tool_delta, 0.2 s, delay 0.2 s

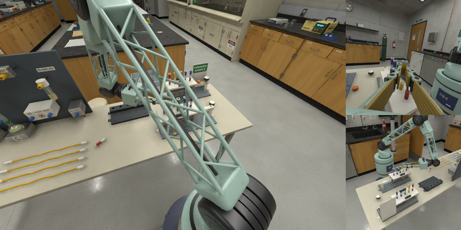R -26 464 564, 97 14 -18, -18 1 -98, 13. Base. Camera 682, 0 71 70, 100 0 0

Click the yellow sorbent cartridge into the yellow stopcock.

R498499501500500500487 B500500500
